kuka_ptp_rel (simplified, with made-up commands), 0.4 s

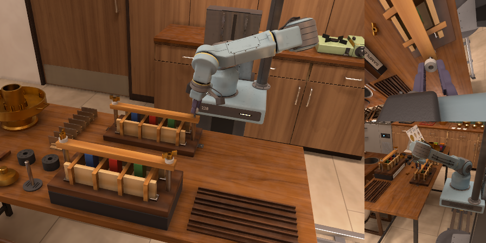R joints -53 63 -89 128 42 77 12, 437 -51 164, -3 -15 -99, -97 23 0, 21. Torso joints 591. Base. Camera 1417 124 704, -84 -19 -51, -24 97 5

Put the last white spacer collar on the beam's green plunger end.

PTP_REL {A1 0.42, A2 0.76, A3 1.04, A4 0.37, A5 1.62, A6 -0.63, A7 -0.44}
GRIP(12.1)
